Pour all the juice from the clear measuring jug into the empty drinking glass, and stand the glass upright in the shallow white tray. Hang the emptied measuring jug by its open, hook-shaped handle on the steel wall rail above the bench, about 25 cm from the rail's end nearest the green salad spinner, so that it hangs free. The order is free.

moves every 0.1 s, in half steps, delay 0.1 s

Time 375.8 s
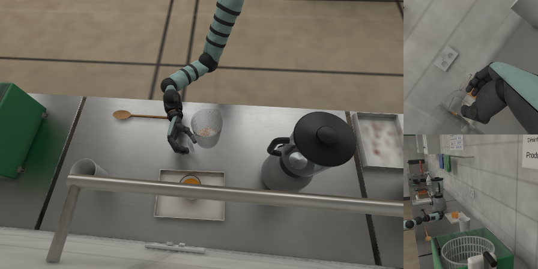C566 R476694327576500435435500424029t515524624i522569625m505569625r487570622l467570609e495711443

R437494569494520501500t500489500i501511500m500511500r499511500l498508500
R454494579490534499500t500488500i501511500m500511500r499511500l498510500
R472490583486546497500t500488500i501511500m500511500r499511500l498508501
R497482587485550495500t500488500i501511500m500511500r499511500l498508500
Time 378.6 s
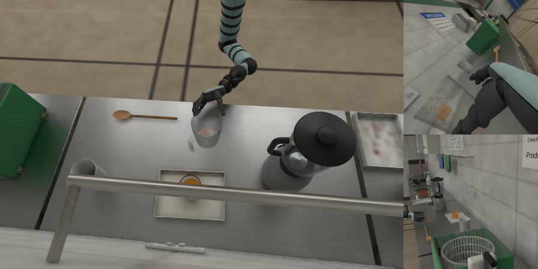C566 R496699364491507401400500509096t515488623i526605625m505606626r484607621l460602603e522720482

hold
Rt500497499i501506498m500502499
Rt500488495i501511494m500510494r499505498l499502499
Rt500480489i503522486m500518489r499514492l499507496
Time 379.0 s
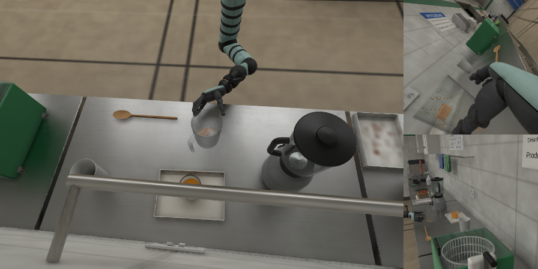C566 R496699364491507401400500509096t515487623i526605625m505606626r484607621l460602603e522720482

Rt501479485i503523482m500519486r498522485l497514489
Rt501485489m500517486r498521483l495520482
Rt500491492i501509491m500511490l496516485
Rt500496496i500504496m500507494
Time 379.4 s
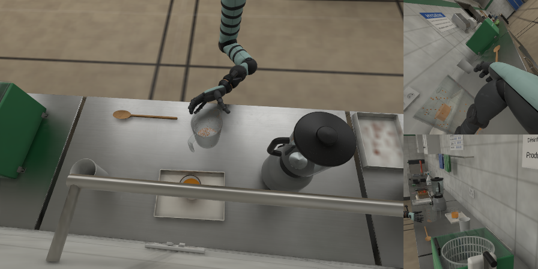C566 R496699364491507401400500509096t515466610i529629608m505627611r482627608l458613595e522720482

Rl499504495
R500500496t500500499i500497502m500498502r500498502l501498503
R498500478500498500500t500503502i499493506m500494506r501494506l501495506
R496502458500496500500t500507505i499490509m500490509r501491508l501496505
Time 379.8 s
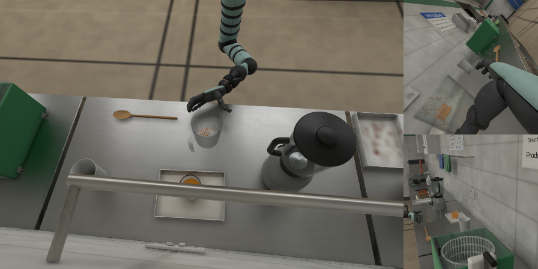C566 R496699364491507401400500509096t515462607i529632605m505633606r481632602l456623585e522720481

R495502452500496500500i499490509r501490509l501495505
R495502456t500505504i499495504m500494504r501494504l501496504
R498504460t500504505i500496503m500496503r500496503
R498504460
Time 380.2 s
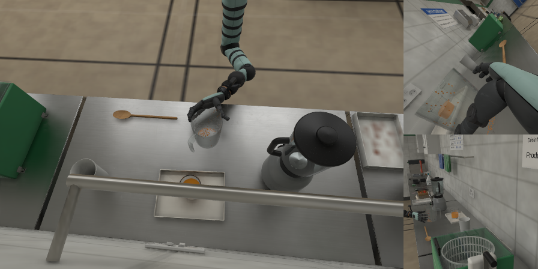C566 R495699355493507400400500507096t515469611i528621615m505623615r482622612l457616592e525721475

R498502464t499503504i500499501m500499500
R499502468t499506503i500496502m500498500
R500502482t500501500i500500499m500499500
R499500494t500500499i499495504m500495505r501494504l501495504
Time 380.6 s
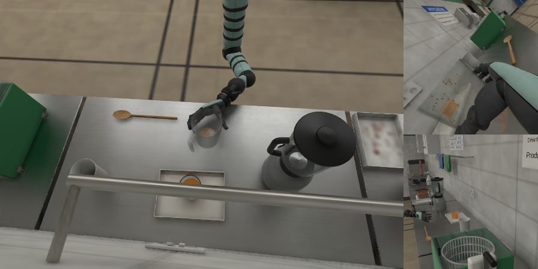C566 R494700346493507400400500507096t515475618i527619616m505620616r482620613l457615593e527721467

Ri500500501m500499502r500498502l500498502
Rt500502500i500498501m500499501r500497502l501498502
R500500500t500505502i500496502m500497502r500496502l501497503
Rt500505502i499494503m500495503r501494503l501495503
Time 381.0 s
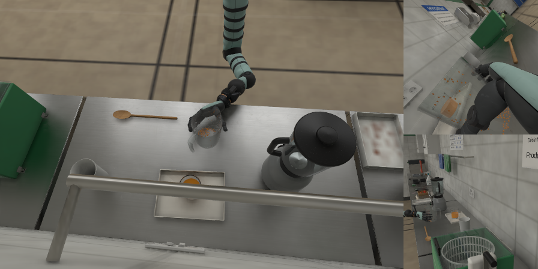C566 R494700345493507400400500507096t515476617i527616618m505618619r483617615l458613595e527721467

Rt500505503i500496503l501495503
Ri500496503m500494503r500496503l501495503
Rt500497498i500501499m500495503r500497502l501496503
Rt500494497i500501499m500495503r500496502
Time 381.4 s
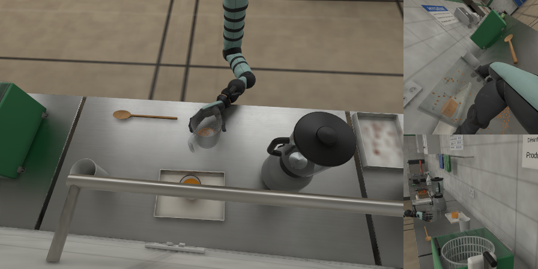C566 R494700346493507400400500507096t515481620i527613621m505613622r483611619l459607599e527721467

Rm500495502r500495502l501497503
Rm500495501l501497502
Rt500506502i500498501m500498500
Rt500519506i499491503m500496500
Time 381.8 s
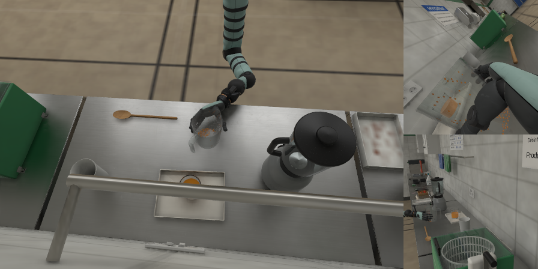C566 R494700346493507400400500507096t515476617i527613620m505607625r484606621l460602603e527721467

Rt500531508i499485505m500492501
Rt500528506i499485504m500489501
Rt500528504i499482505m500483502r500499500
Rt500528503i499481505m500482501r500495500l500498501
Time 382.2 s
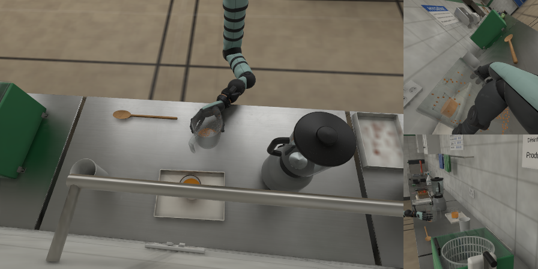C566 R494700346493507400400500507096t515488622i526608622m505606624r484606621l461599605e527721467

Ri499481505l500497501
Ri499482504m500483501r500494502l500499501
R502486496498498500500i499482504r500493502l500501499
R505458489
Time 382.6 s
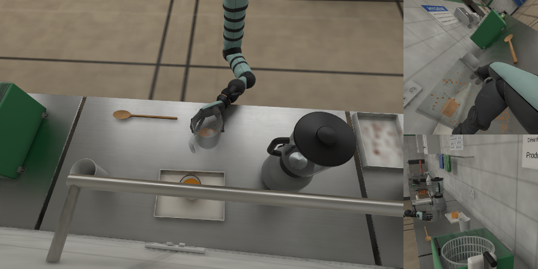C566 R494700346493507400400500507096t515487622i526607623m505605625r484604621l461597606e527721467

R508428479494494501500t501528503i499482504r500495501l499501500
R514406462488488499500t501527503i499482504l499505497
R517394454484484500500
R521388450482482504500
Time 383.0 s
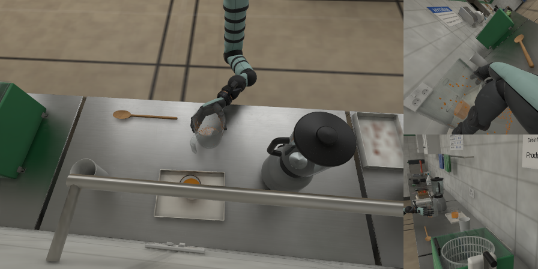C566 R496686341499502400400501501096t515487622i526607623m505605625r484604622l461599604e528720460

R521388450482480504500
R521386452482480504500
R521386452484482506500t501525503i499481505m500482501r500493502
R521384454484482506500
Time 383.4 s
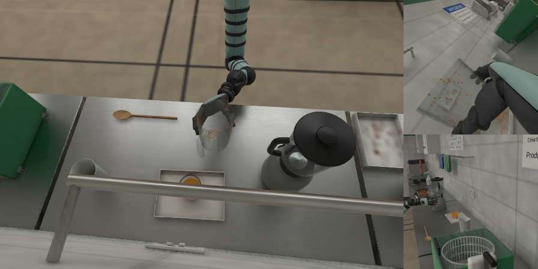C566 R502660329513489401401497487096t515488623i526608623m505606625r484605621l460603602e529717445

R522384456486482505500
R522384456489484507500
R522384456489484507500t499524503i499479505m500481501r500494502
R522382456488484505500
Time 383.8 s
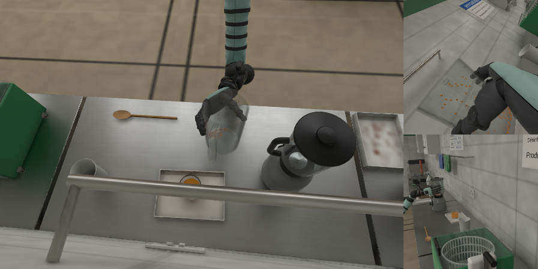C566 R507634319527481406404490474096t516488623i526609623m505606625r484605622l460603602e528709426

R522384456490486505500
R526384455491486507500
R526382457491486507500t499523502i499479504
R524382459492486505500
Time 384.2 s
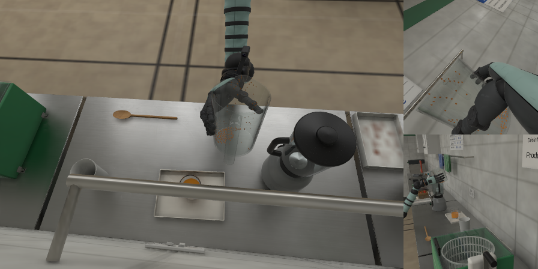C566 R513607309539475411408483465096t515488623i526609623m505606625r484605622l460603602e525696407

R524384461492488505500
R520388464492490505500t498522502i499479505m500480501
R515402470494492505500
R508426477
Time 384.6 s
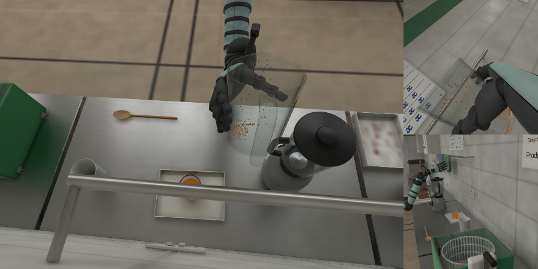C566 R518581300548472417413477457096t515488623i526609622m505606625r484605622l460603602e522677392

R503458486500498500500
R501484494
Ri499478505m500479501r500493502
hold
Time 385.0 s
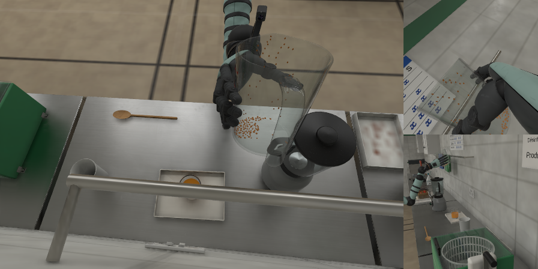C566 R519570297550472418414476455096t515488623i526609622m505607625r484606622l460603602e521668387

hold
R491474487498500500500
R483452472498500498500
R480448458498500498500t499522502i499477505r500492502
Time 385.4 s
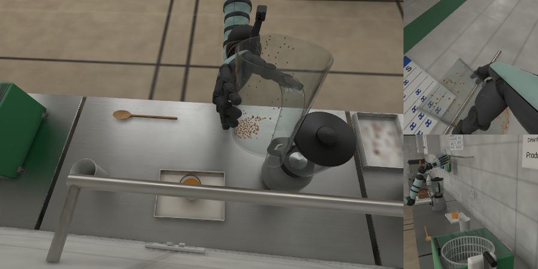C566 R518569296550472418414476456096t515488623i526609622m505607625r484606622l460603602e521666386

R483466452
R487498455498500500500
R494532462
R499550468
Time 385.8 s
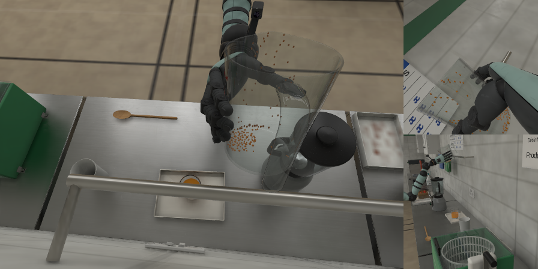C566 R514561286550470419414475456096t515488623i526609622m505606625r484605622l460603602e518656382

R499552474
R497554474
R498556476
R497554474496500498500
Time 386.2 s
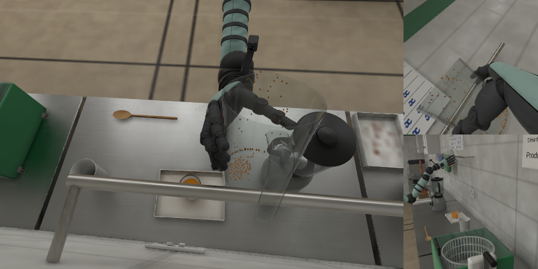C566 R514573280550470419414475456096t515488623i526609622m505606625r484605622l460603602e518662384

R499548474492500499500
R500538476486500501500
R498526480482500502500
R498522480480500500500
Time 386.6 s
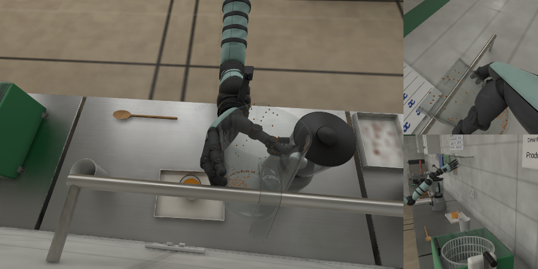C566 R514584274550465421414472457096t515488623i526609622m505606625r484605622l460603602e518666386

R498520482480500500500
R500518482482500502500
R498516482482500502500
R498516482482500500500
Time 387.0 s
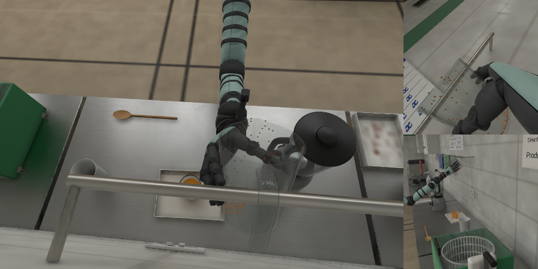C566 R513588270551455427414465462096t515488623i526609622m505606625r484605622l460603602e518666386

R498516484482500500500
R500516484482500502500
R498516484484500502500
R499512488486500499500
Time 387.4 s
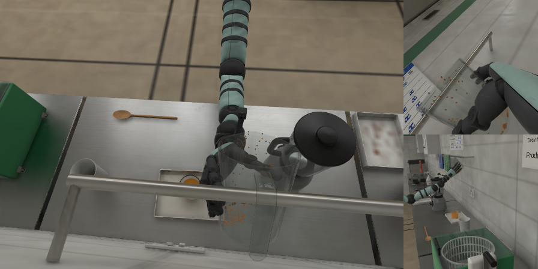C566 R513592267551445434415459467096t515488623i526609622m505606625r484605622l460603602e518661384

R499508490490500499500
R501504494
Rt499523502i499478505r500493502
hold
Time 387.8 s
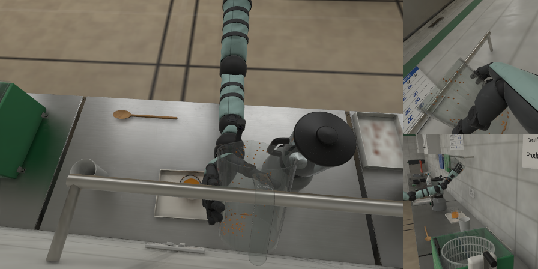C566 R513593265551440438415457471096t515488623i526609622m505606625r484605622l460603602e518655382

hold
hold
hold
hold
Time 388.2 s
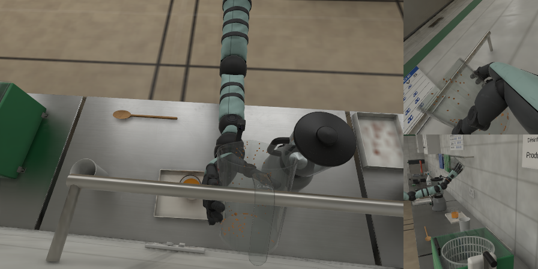C566 R513593265551440438415457471096t515489623i526609622m505607625r484606622l460603602e518655382

hold
Rt499514503i499487504m500487502r500496501
Rt500502501i500498501m500498501r500499500
Rt500499500i500501500m500501500r500501500
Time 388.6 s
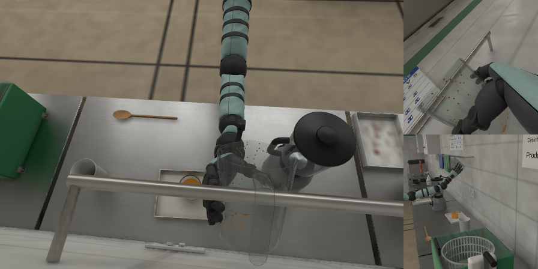C566 R513593265551440438415457471096t515488623i526609622m505607625r484606622l460603602e518655382

Rm500501499l500501499
R500502500498500502500i500500499r500502499l500502499
Rt500501500i500500499m500501498
R498500500500500500500t500498499i500503497m500504497r500504497l499504497
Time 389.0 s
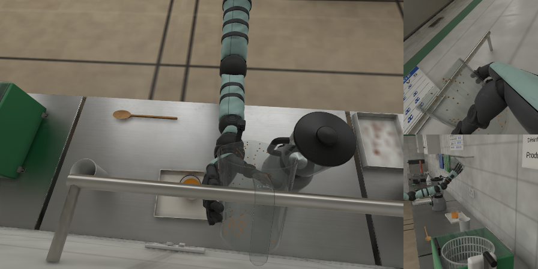C566 R513594265552441438415456471096t515486622i527612622m505609625r484607622l460604601e518655382

R500500502t500492496i501508494m500508494r499508495l498507495
Rt500489495i501511493m500510494r499510494l498510493
Rt500488495i501511492m500511493r499507495l497511491
Rt500493497i501507495m500506496r499507495
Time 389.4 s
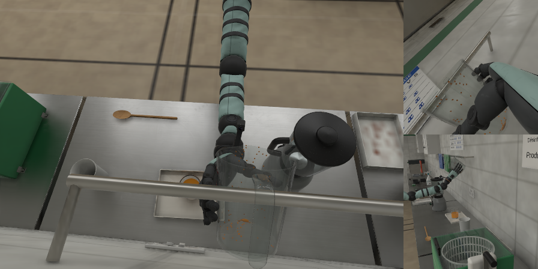C566 R513594265552441438415456471096t515479619i527618616m505616619r483614617l458611596e518655382

Ri500502498m500502499r500504497l499503497
R496504504t499494496i500504497m500503498r499506495l499503496
R487512513t500492492i501507494m500506495r499507494l499504495
R480522522t500490491i501507493m500509492r499510492l499506493
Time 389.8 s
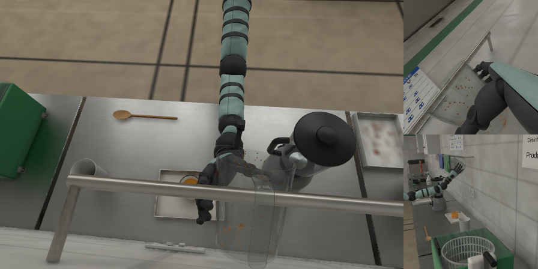C566 R513594265552440438415456471096t515472616i528625611m505622616r482621612l457618590e518656382

R477526529m500509491r499510492
R475526533t500496496i500502498l499505494
R474526541
R473526551
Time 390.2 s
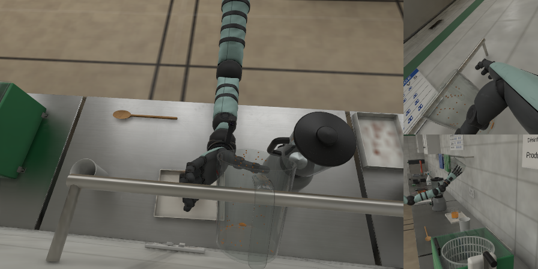C566 R508599271552441438415456471096t515463607i529632604m505632606r481632603l455624583e515667387

R474524563r500500499
R477520565l500501499
R481516552
R487510533
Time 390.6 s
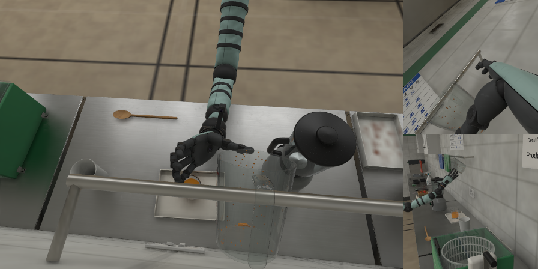C566 R502604285551441438415456471096t515462607i529632604m505633605r481633602l455625582e512681396

R493504515
R498502504
hold
hold
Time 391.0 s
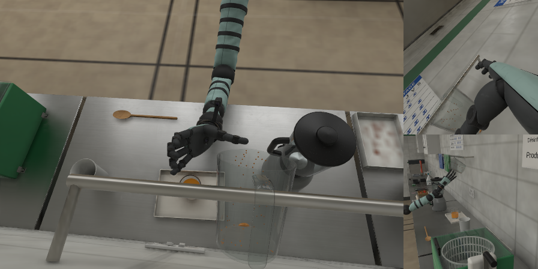C566 R500606289552441438415456471096t515462607i529632604m505633605r481633601l455625581e512686399

hold
hold
hold
hold
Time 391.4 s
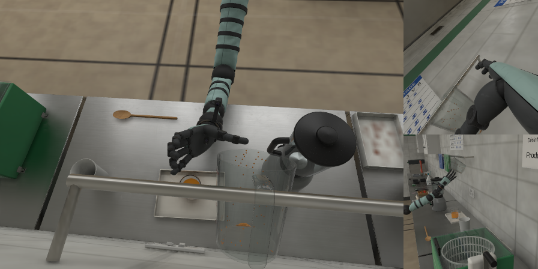C566 R501606289552441438415456471096t515462607i529632604m505633605r481633601l455625581e512686399

hold
hold
hold
hold
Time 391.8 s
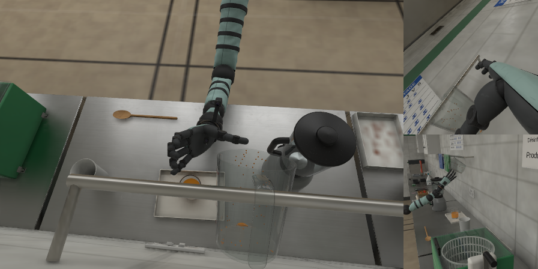C566 R501606289552440438415456471096t515462607i529632604m505633605r481633601l455625581e512686399

hold
hold
hold
hold
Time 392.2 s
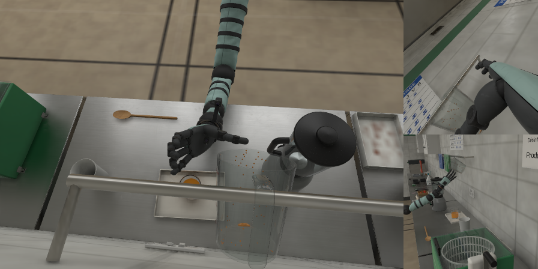C566 R501606289552440438415456471096t515462607i529632604m505633605r481633601l455625581e512686399

hold
hold
hold
hold
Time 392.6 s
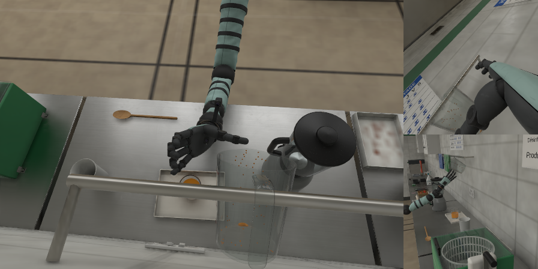C566 R501606289552440438415456471096t515462607i529632604m505633605r481633601l455625581e512686399

hold
hold
hold
hold
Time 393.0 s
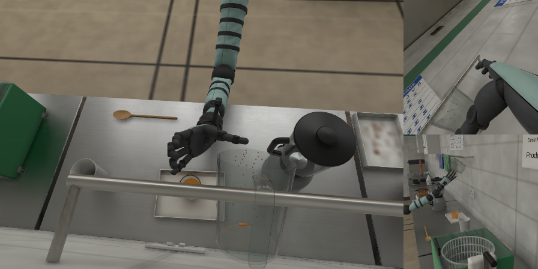C566 R501606289552440438415456471096t515462607i529632604m505633605r481633601l455625581e512686399

hold
hold
hold
hold
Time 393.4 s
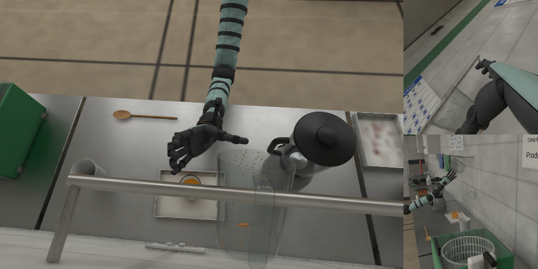C566 R501606289552440438415456471096t515462607i529632604m505633605r481633601l455625581e512686399

hold
hold
hold
hold
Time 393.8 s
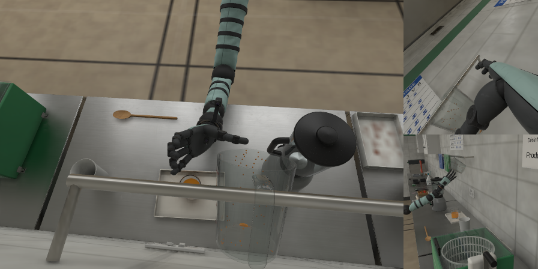C566 R501606289552440438415456471096t515462607i529632604m505633605r481633601l455625581e512686399

hold
hold
hold
hold
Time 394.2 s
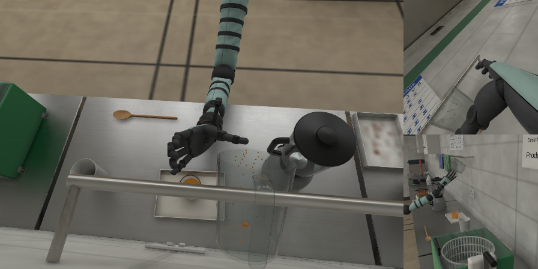C566 R501606289552440438415456471096t515462607i529632604m505633605r481633601l455625581e512686399

hold
hold
hold
hold
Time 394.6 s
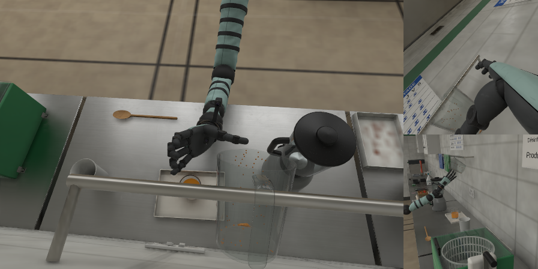C566 R501606289552440438415456471096t515462607i529632604m505633605r481633601l455625581e512686399

hold
hold
hold
hold
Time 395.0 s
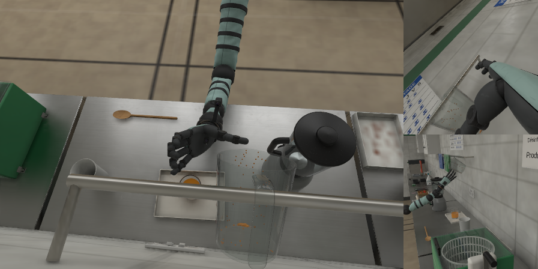C566 R501606289552440438415456471096t515462607i529632604m505633605r481633601l455625581e512686399

hold
hold
hold
hold
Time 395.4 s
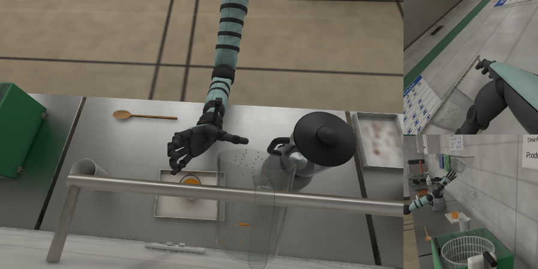C566 R501606289552440438415456471096t515462607i529632604m505633605r481633601l455625581e512686399

hold
hold
hold
hold
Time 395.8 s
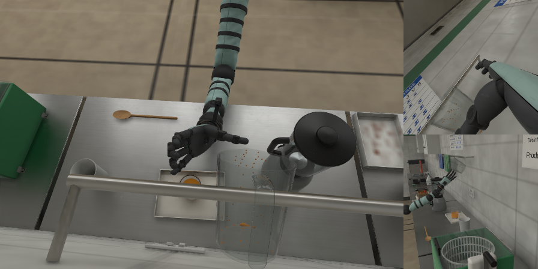C566 R501606289552440438415456471096t515462607i529632604m505633605r481633601l455625581e512686399

hold
hold
hold
hold
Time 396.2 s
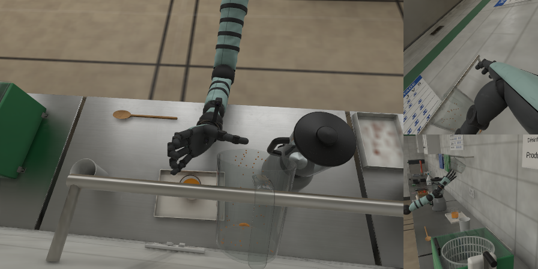C566 R501606289552440438415456471096t515462607i529632604m505633605r481633601l455625581e512686399

hold
hold
hold
hold
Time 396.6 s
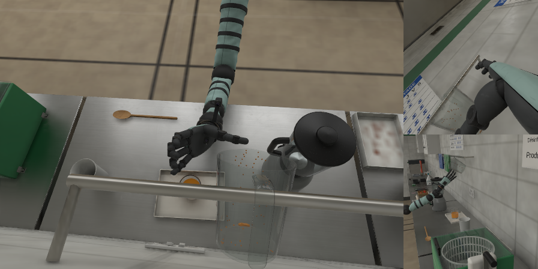C566 R501606289552440438415456471096t515462607i529632604m505633605r481633601l455625581e512686399

hold
hold
hold
hold
